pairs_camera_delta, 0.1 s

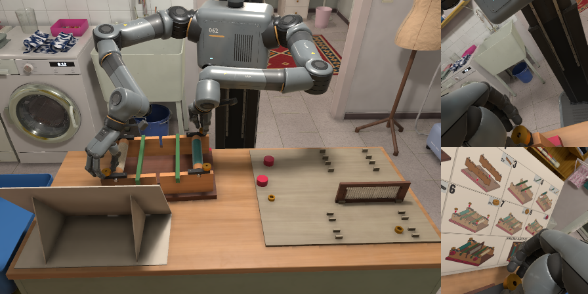R -349 73 1087, -4 82 57, -67 40 -62, 26, tips 18 25 123, 25 67 124, 6 69 125, -13 41 59. L -65 -70 1278, -2 78 63, 37 59 -72, 28, tips 17 -24 123, 25 -68 125, 6 -68 124, -13 -40 59. Base. Camera 839, 1 -80 -60

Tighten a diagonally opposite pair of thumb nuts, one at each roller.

R: position x=+0 y=-2 z=+0 rotation rx=+0.3 ry=-14.6 rz=-11.4 grip=+4 thumb thumb_x=+0 thumb_y=-2 thumb_z=+0 index index_x=+0 index_y=+2 index_z=+0 middle middle_x=+0 middle_y=+2 middle_z=+0 ring ring_x=+0 ring_y=+1 ring_z=-1 | L: position x=+1 y=-2 z=+1 rotation rx=+0.2 ry=-20.0 rz=-14.2 grip=+7 thumb thumb_x=+0 thumb_y=+3 thumb_z=+0 index index_x=+1 index_y=-5 index_z=+0 middle middle_x=+0 middle_y=-4 middle_z=+0 ring ring_x=+0 ring_y=+0 ring_z=+5 | base forward=+0 left=+0 turn_left=+0.0
